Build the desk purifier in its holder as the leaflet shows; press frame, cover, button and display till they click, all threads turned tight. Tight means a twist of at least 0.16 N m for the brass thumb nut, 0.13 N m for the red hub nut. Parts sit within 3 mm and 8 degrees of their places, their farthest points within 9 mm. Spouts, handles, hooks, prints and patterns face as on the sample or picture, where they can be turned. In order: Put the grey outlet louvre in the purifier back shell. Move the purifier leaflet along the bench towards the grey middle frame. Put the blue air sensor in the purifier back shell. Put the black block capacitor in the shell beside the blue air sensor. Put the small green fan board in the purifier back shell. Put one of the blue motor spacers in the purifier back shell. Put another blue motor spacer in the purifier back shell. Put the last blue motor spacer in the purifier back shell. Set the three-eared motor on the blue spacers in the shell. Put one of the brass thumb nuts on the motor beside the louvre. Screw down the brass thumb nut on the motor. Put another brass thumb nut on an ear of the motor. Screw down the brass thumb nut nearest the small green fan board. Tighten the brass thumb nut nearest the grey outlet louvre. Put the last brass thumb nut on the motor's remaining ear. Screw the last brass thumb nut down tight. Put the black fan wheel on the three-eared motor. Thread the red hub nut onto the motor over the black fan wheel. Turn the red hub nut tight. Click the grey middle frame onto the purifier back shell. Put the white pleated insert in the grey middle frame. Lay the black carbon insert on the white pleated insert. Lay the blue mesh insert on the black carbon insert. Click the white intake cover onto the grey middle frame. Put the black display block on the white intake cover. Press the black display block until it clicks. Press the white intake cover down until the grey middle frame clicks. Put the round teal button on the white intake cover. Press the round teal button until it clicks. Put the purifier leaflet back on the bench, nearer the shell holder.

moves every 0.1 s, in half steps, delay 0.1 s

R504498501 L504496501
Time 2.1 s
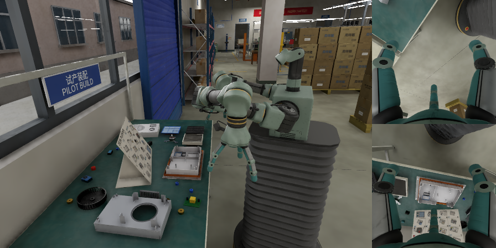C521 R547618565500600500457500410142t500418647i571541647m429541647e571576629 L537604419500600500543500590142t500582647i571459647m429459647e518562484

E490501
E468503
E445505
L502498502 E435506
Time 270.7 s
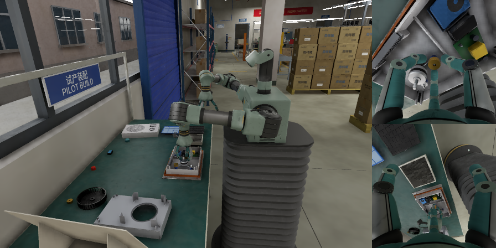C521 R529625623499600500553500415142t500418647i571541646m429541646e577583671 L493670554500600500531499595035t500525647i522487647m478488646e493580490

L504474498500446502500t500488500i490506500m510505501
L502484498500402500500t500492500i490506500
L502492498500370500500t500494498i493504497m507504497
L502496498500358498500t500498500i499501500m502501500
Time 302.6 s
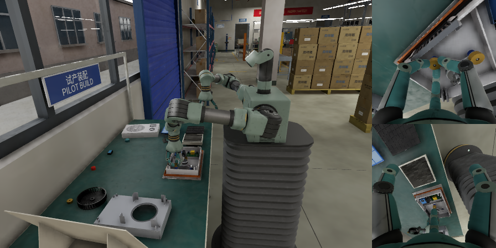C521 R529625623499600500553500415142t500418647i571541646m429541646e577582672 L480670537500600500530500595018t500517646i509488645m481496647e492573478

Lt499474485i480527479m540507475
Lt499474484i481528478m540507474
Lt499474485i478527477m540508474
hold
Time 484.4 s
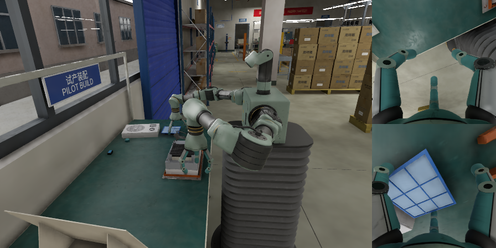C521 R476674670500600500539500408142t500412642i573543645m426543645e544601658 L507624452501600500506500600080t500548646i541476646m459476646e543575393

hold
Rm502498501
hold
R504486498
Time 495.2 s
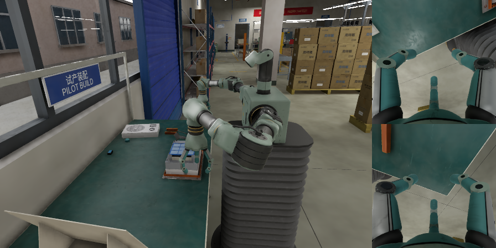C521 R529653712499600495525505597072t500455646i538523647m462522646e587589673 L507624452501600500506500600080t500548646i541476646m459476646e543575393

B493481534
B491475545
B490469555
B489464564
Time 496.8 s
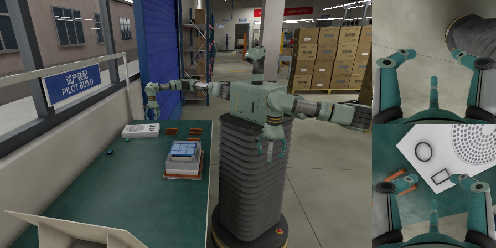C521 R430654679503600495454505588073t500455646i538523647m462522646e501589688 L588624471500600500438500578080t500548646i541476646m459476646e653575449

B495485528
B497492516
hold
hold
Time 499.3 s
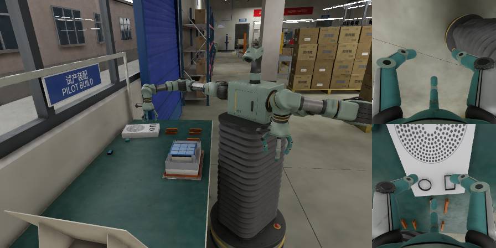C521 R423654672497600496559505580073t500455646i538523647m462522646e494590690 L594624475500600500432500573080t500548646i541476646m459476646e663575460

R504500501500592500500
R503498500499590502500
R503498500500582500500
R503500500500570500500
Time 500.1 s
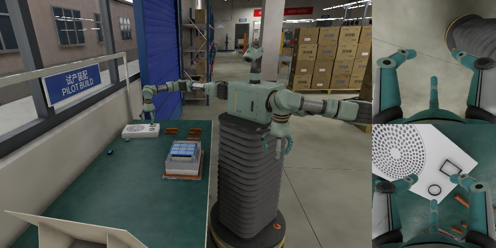C521 R423656672495600500600505505073t500455646i538523647m462522646e494591691 L594624475500600500432500573080t500548646i541476646m459476646e663575460

hold
hold
hold
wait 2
R504496498
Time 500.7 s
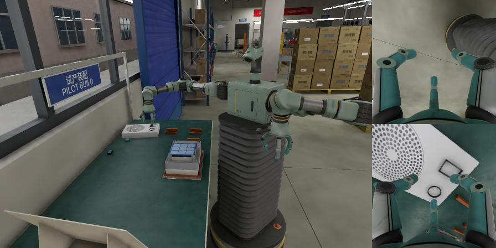C521 R424658672495600500600505503073t500455646i538523647m462522646e494591691 L594624475500600500432500573080t500548646i541476646m459476646e663575460

hold
R503496497
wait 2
R503508500
R502520501
R500528500
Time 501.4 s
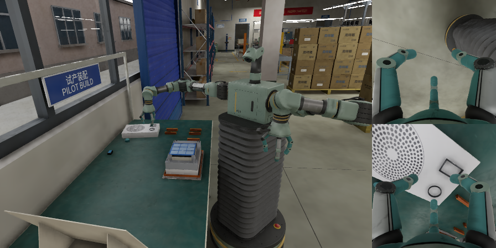C521 R424658672495600500600505503073t500455646i538523647m462522646e494591691 L594624475500600500432500573080t500548646i541476646m459476646e663575460

R499528502
R500524500
R502518501
R503514500
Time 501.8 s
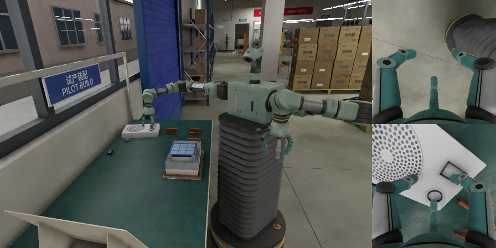C521 R423663672495600500600505503073t500455646i538523647m462522646e493592690 L594624475500600500432500573080t500548646i541476646m459476646e663575460

R503510500
R503506500
hold
hold
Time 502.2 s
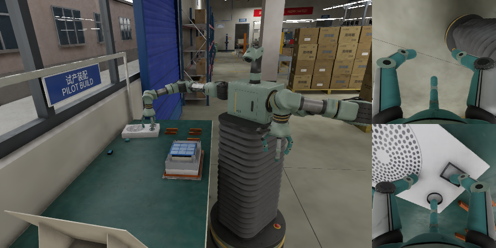C521 R423666672495600500600505503072t500455646i538523647m462522646e493592689 L595624475500600500432500573080t500548646i541476646m459476646e663575460

R502500504500486503500i501500500
R502500507499470502500
R503500513499446502500i501499500
R502502517500428500500
R501502524502420501500m500501501
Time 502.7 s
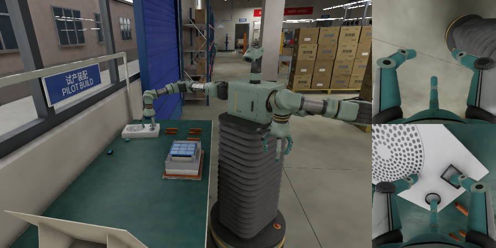C521 R423666673495600499599505516072t500455646i537523646m461522646e493592690 L595624475500600501432500573080t500548646i541476646m459476646e663575460

R500504531500422503500i503499501
R499504548499428502500
R498504566499434502500i503497501m501504501
R498504578502432501500
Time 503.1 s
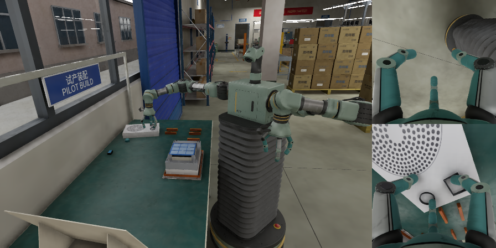C521 R423666677495600497584505555072t500455646i537526646m461517646e494592690 L595624475500600501432500573080t500548646i541476646m459476646e663575460

R500504582502428501500m500507501
R501504581502420501500i503494500
R504504578500414500500i503493500m499509500
R507504568499408502500i503492500m498510500
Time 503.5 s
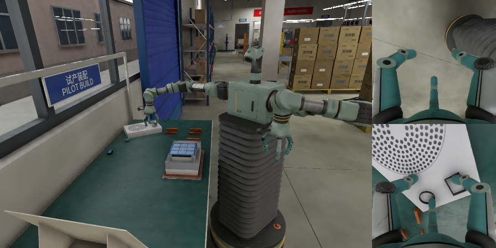C521 R423666689497600496557505582072t500455646i538526647m462516646e494593690 L595624475500600501432500573080t500548646i541476646m459476646e663575460

R511504556499406502500i502491500m498511500
R518504535499404502500m497512501
R522504518500406500500i502490500m497513501
R522504505500418500500m497514501
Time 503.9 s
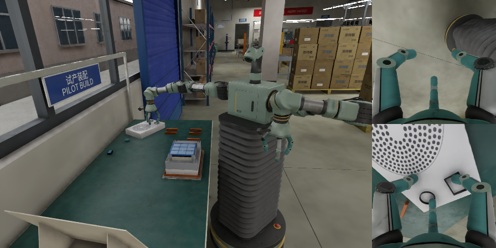C521 R424666698499600495518505598072t500455646i539525646m462517646e493593689 L595624475500600501432500573080t500548646i541476646m459476646e662575460

R518504497500436500500i502489500m497514501
R514504496497458500500m497514501
Ri501489500m496513501
hold
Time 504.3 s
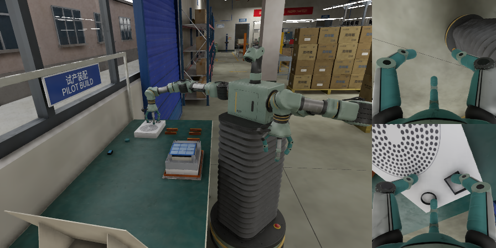C521 R427666698501600496474504597073t500455646i540524647m463521646e495593691 L595624475500600501432500573080t500548646i541476646m459476646e662575460

Ri501488500m495512501
Ri500488500m494512501
hold
R503496497t500497500i504489500m490515501 L493498502501494498500
R503478490498496499500m489515500 L479500501503484497500
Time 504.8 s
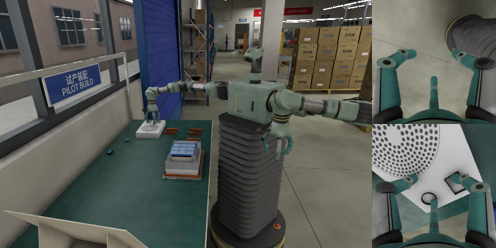C521 R427666698501600495472505596073t500455646i539524647m463522646e495593692 L595624475500600501432500573080t500548646i541476646m459476646e662575460

R502468466500504497500t500497500m489515500 L454502499507468495500
R503464427502518494500i503494499m492510499 L430506497509452492500
R503470389503530490500i499505500m500496500 L414508494513440490500
R504478359503540487500i498509500m504489500 L405510493515432491500
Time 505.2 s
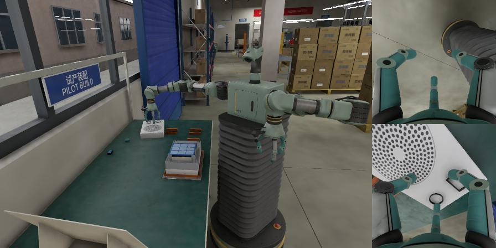C521 R428662692503600496476505597086t500452646i544514647m453537647e496592692 L587624475503600504420500560080t500548646i541476646m459476646e656573458

R503484345501544486500m505488500 L403510493518430494500
R503488338501546486500i499505500m504493500e456496449 L403510496517428495500
R505488339500546484500e450496438 L403510496518428497500
R506488337500546484500e446494430 L404510497517428498500
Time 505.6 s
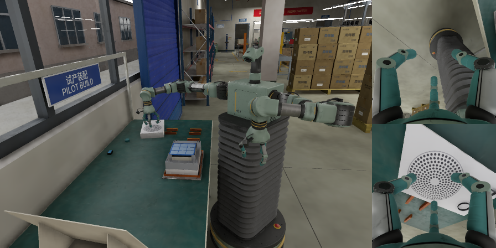C521 R428660667510599496501504600080t500452646i541523647m457525647e491592687 L570626474504599516403500524080t500548646i541476646m459476646e640573455

R505488339500546484500m501499500 L406512495520430501500
R505488336497546485500 L404510494519430502500
R505488336497546485500 L404510494519430505500
R505488339494546485500 L406510495518428507500
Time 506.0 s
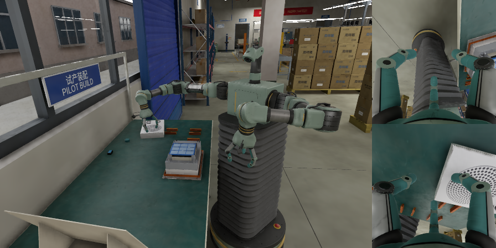C521 R428658640517598492526504596079t500452646i541524647m458524647e483591676 L554628473496596526401500484080t500548646i541476646m459476646e628577454

R505488339494546485500 L406510495516428508500
R507488340493546487500 L407510497515428510500
R505488339493548487500 L406508498517428511500
R507490340492548488500 L406510498515428513500
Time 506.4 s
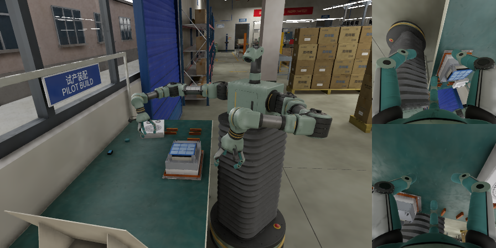C521 R428657614522596484551503586079t500452646i541524647m458524647e476592662 L537630473481593530415500447080t500548646i541476646m459476646e620583454

R505490339492546488500 L406510498514428514500
R507490340489546488500 L406510498511430514500
R505488339489546488500 L416508499509436515500
R507490340489546488500 L430506500507446513500
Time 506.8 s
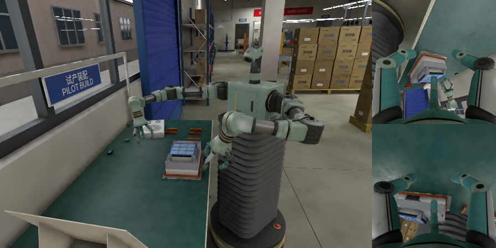C521 R429656590523594475569502572079t500452646i541524647m458524647e472595647 L523632472465590527439500421080t500548646i541476646m459476646e614589454

R507490340488546490500 L453502500504462511500
R509490340486546491500 L476500501
R508490341486546491500
R507488346487546494500
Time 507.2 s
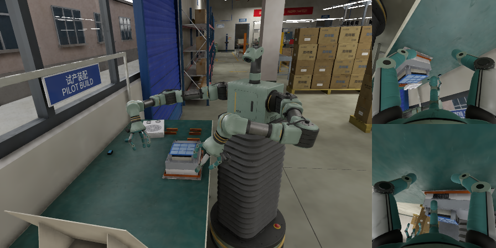C521 R429655560520590462587501549079t500452646i541524647m458524647e470598632 L513633472453586519461499408080t500548646i541476646m459476646e610592455

R506490363487542494500
R507492390490534497500
R505494427491522498500
R505494463496512499500
